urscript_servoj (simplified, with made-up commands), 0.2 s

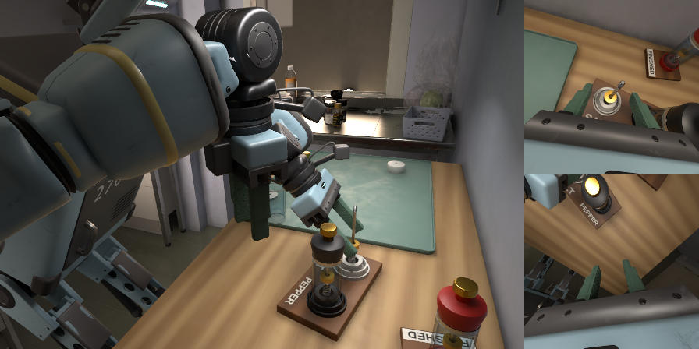R joints 136 51 -82 107 -74 106 -162, 472 -254 1040, 0 0 -100, 65 -76 0, 39. L joints 114 5 -86 89 -138 82 76, 606 -77 908, 66 -11 -74, -17 -99 0, 67. Torso joints 356. Base. Camera 579 -619 1272, -22 89 -41, 98 21 -5
right: servoj([2.3770, 0.8823, -1.4261, 1.8650, -1.2954, 1.8558, -2.8205])
right: rq_move(164)
left: servoj([1.9869, 0.0796, -1.5055, 1.5483, -2.4017, 1.4239, 1.3227])
left: rq_move(99)
set_torso([0.356])
set_base([0.000, 0.000, 0.0000])

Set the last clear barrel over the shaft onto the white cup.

right: servoj([2.3762, 0.8825, -1.4265, 1.8665, -1.2957, 1.8549, -2.8195])
left: servoj([2.0174, 0.0979, -1.4842, 1.6289, -2.3725, 1.4865, 1.3501])
